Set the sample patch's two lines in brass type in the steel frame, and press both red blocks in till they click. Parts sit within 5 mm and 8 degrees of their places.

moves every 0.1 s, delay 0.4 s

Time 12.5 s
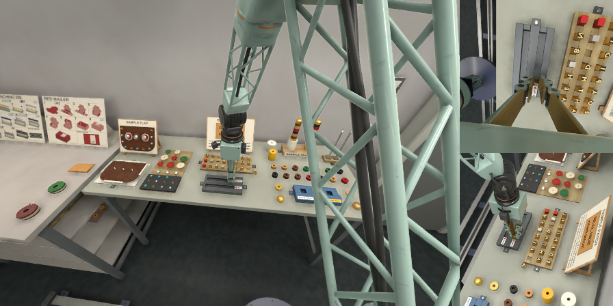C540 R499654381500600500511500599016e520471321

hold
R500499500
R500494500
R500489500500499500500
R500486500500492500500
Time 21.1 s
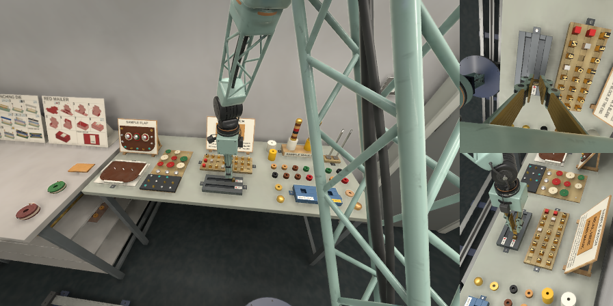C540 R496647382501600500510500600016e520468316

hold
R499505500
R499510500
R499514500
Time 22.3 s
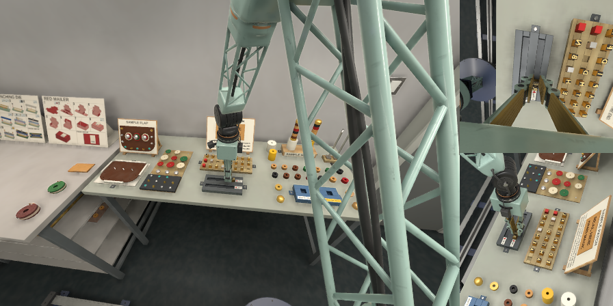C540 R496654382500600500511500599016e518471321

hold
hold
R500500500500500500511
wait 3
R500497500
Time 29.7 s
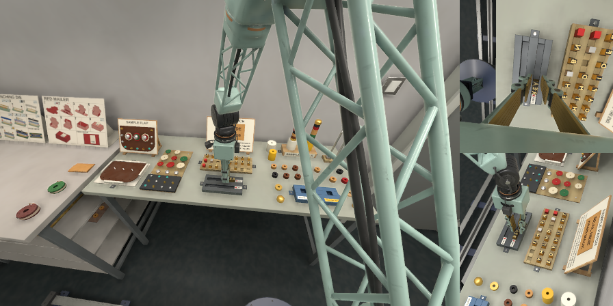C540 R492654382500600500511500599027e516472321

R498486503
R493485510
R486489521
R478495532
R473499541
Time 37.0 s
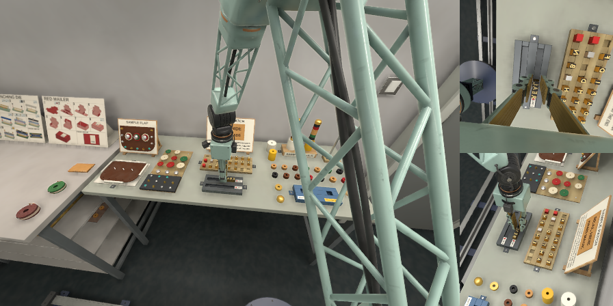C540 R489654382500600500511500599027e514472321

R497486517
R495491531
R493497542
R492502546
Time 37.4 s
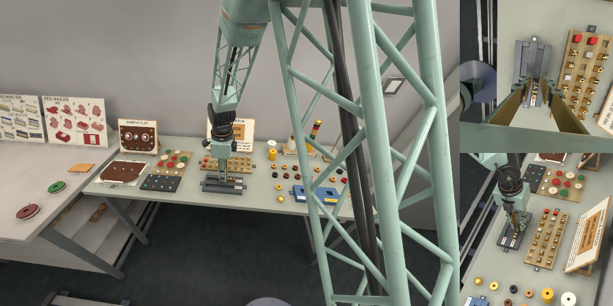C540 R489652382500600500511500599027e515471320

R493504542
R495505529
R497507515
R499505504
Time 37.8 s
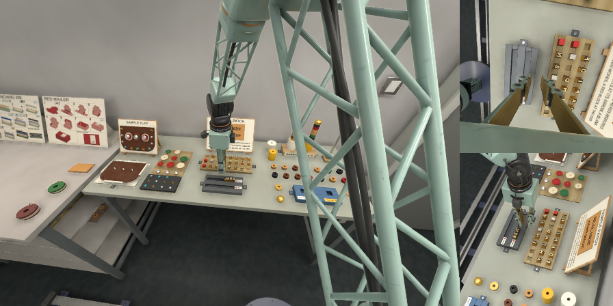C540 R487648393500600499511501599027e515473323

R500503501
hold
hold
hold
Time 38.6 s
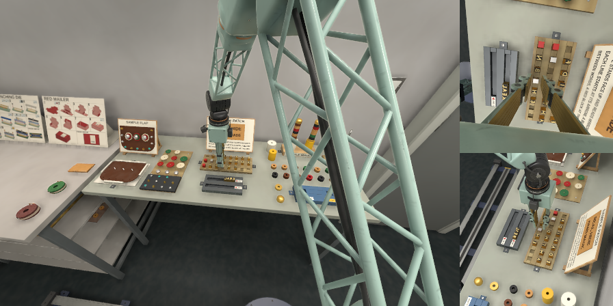C540 R485651406500600500511500599027e513480331

R500504500
hold
hold
R500499500500500500487
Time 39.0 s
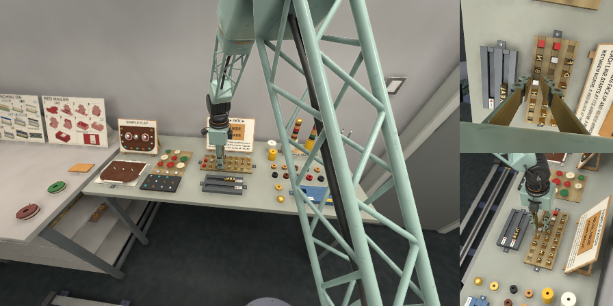C540 R485654406500600499511501599027e513482333

hold
R500500500
hold
hold
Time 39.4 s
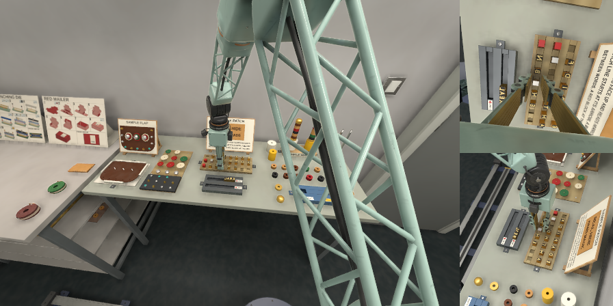C540 R485655406500600500511500599027e513482334

hold
R500499500
R500494500
R500486499500500500497
R500478493
R500475484
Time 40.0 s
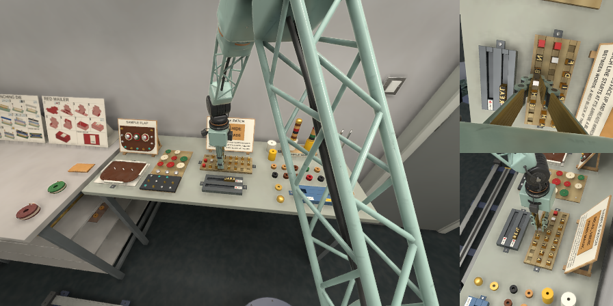C540 R485655406500600500511500599016e513482333

R500482470
R501492459
R501500455
R500501459
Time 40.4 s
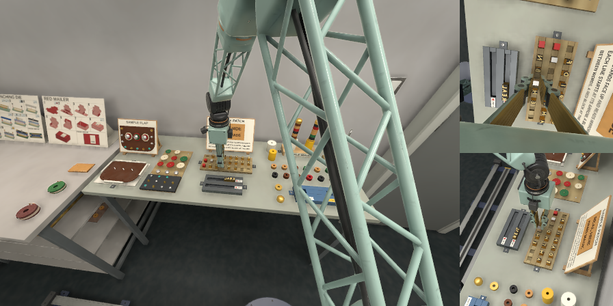C540 R485651405500600500511500599016e514479330

R500504472
R500505487
R500505496
R500503499
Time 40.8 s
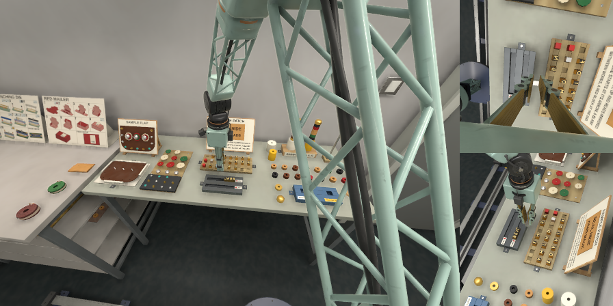C540 R485646391500600501511499599016e515471319

R500501500
hold
hold
hold
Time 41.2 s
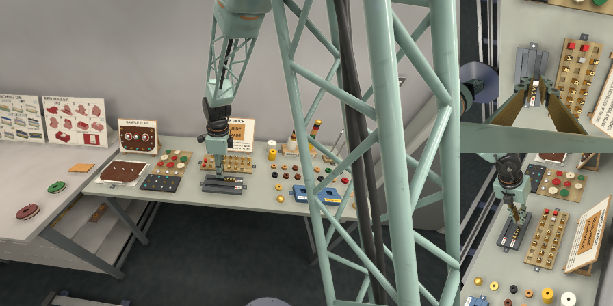C540 R485648383500600501511499599016e514469316

R500505500
R500510500
R500514500
R500513500
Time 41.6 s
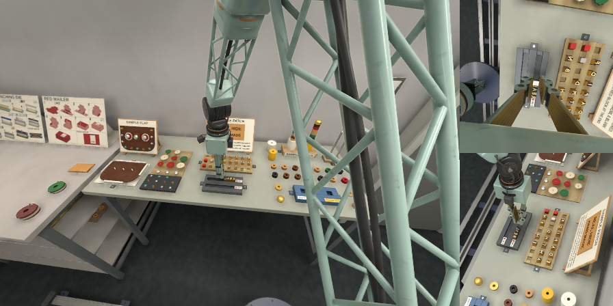C540 R485648383500600500511500599016e514470317

R501510500
R502507500
hold
hold
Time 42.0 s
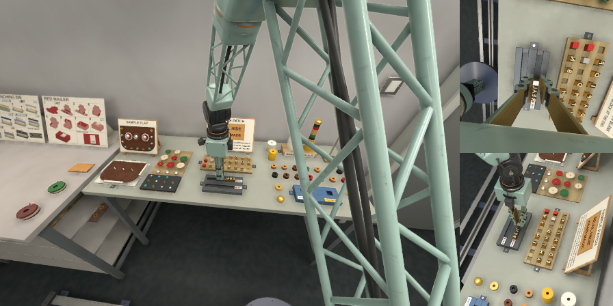C540 R485652383500600499511501599016e513471319

hold
R500500500500500500511
hold
hold
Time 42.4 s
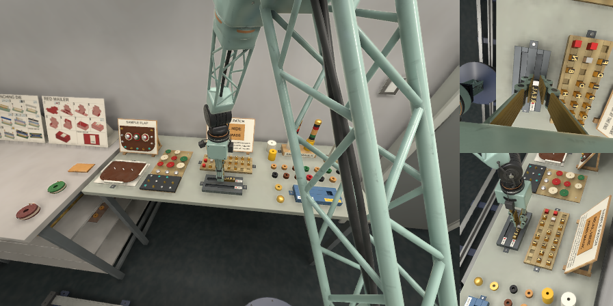C540 R486654383500600500511500599016e512473321

hold
R500499500
R500494500
R501489501
R503485507
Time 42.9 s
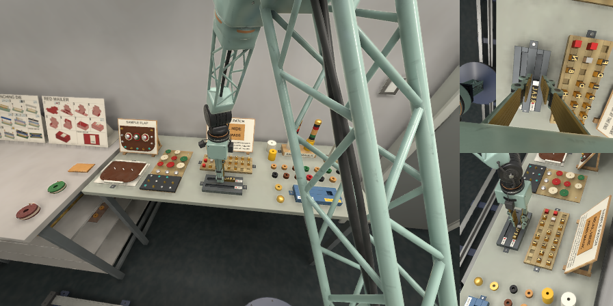C540 R486654383500600500511500599027e512473321

R506486515
R510491529
R514497540
R515502545
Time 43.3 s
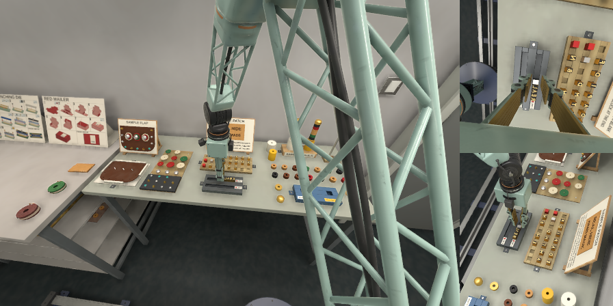C540 R486651383500600500511500599027e513472320

R514504540
R509505526
R504507513
R501504503
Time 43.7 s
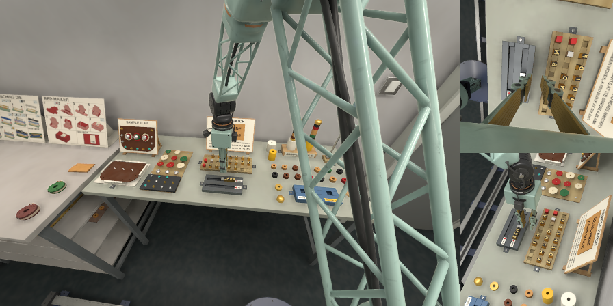C540 R490648396500600499511501599027e517473323

R500503501
R500501499
hold
hold
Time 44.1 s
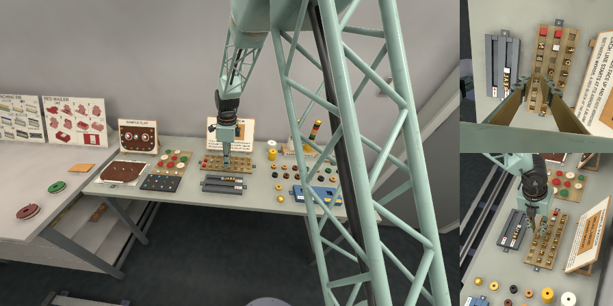C540 R493650405499600498511502599027e519478331

hold
R500507500
R500513500
R500514500
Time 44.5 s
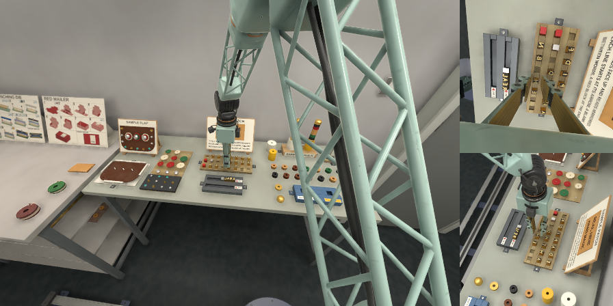C540 R494651405500600499511501599027e518478331

R500508500
R500503500
hold
hold
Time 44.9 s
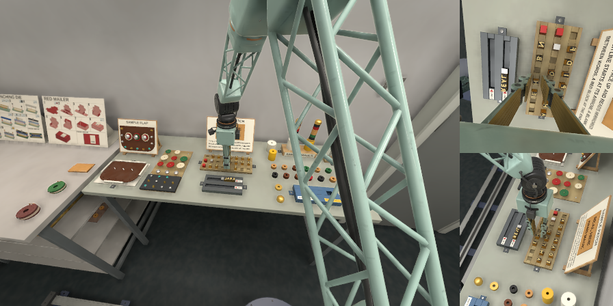C540 R494654405500600499511501599027e518479332

R500499500501500500487
R500500500
hold
hold
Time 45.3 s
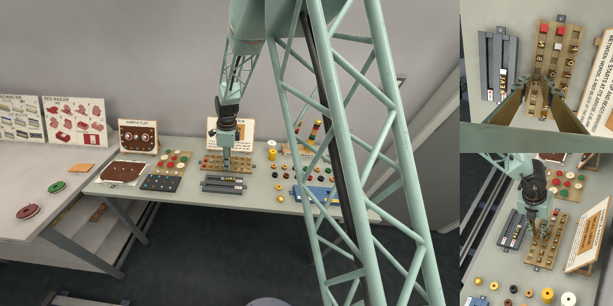C540 R494656405500600500511501599027e517481333

hold
hold
R500499500
R500493500
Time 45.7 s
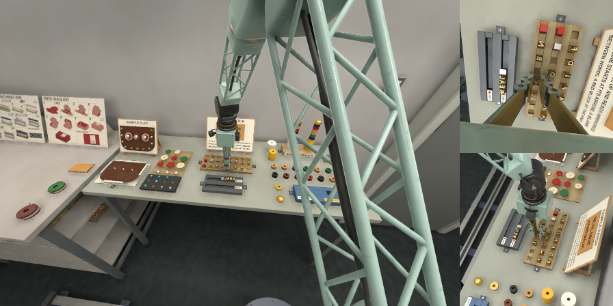C540 R494655405500600500511500599016e517480333

R499486499
R496478493
R492476485
R485482471
R479492461
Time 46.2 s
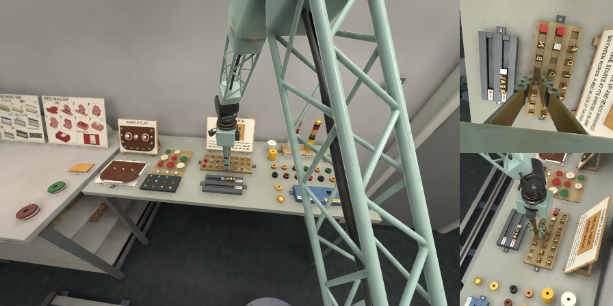C540 R494654405500600500511500599016e518480332

R477500458
R479502462
R486504474
R493505487
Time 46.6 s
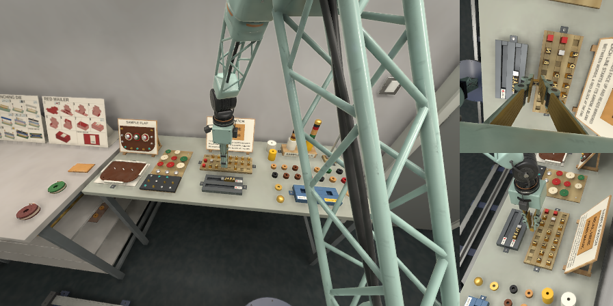C540 R489646397500600501511499599016e517474324

R498505496
R500503499
hold
hold
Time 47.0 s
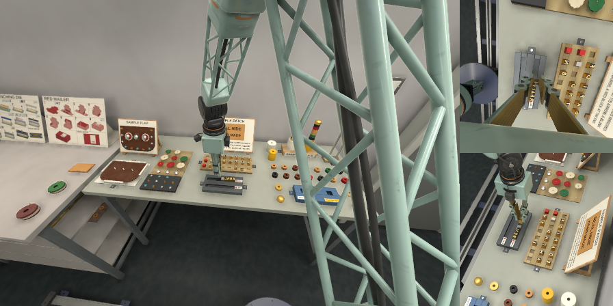C540 R482647384501600502511498599016e512470316

R500500500499500500500
hold
hold
R500505500
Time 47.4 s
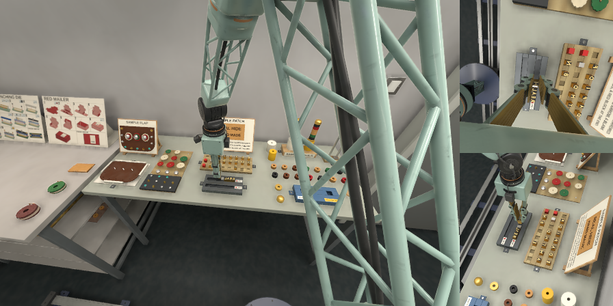C540 R482648383500600501511499599016e512470317

R500511500
R500514500
R500513500
R501510500
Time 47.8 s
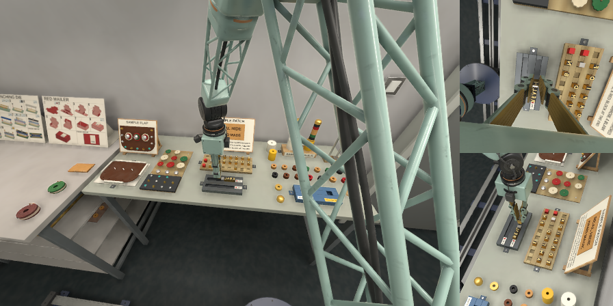C540 R482648383500600500511500599016e512470317

R501507500
R502502499
hold
hold
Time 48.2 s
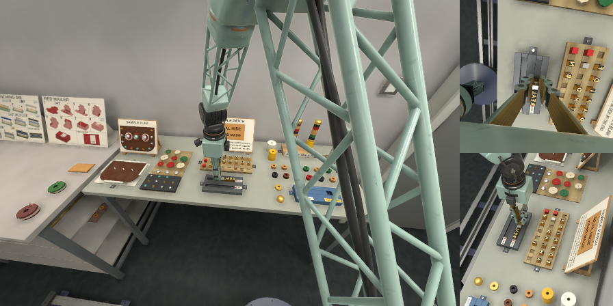C540 R482653383500600500511500599016e511473320

hold
R500500500500500500511
hold
hold
